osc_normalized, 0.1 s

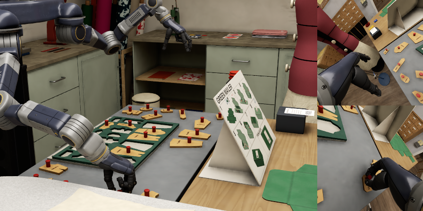R 597 -404 26, 0 0 -100, 72 69 0, 8, tips 15 34 125, 24 57 126, 6 57 126, -10 41 66, -21 39 59. L 458 501 289, 0 0 -100, -100 0 0, 96, tips 15 12 123, 23 -106 124, 6 -106 125, -10 -40 66, -21 -39 60. Base. Camera 1099 -1389 612, -35 89 -29, 93 36 -1

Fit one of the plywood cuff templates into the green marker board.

[0.000, 0.000, 0.000, 0.000, 0.000, 0.000, 1.00, 0.000, 0.025, -0.005, 0.001, 0.019, -0.005, 0.000, -0.017, -0.004, 0.000, 0.000, 0.000, 0.000, 0.000, 0.000, 0.000, 0.000, 0.000, 0.000, 0.000, 0.000, -1.00, 0.000, 0.000, 0.000, 0.000, 0.000, 0.000, 0.000, 0.000, 0.000, 0.000, 0.000, 0.000, 0.000, 0.000, 0.000, 0.000, 0.000, 0.000]
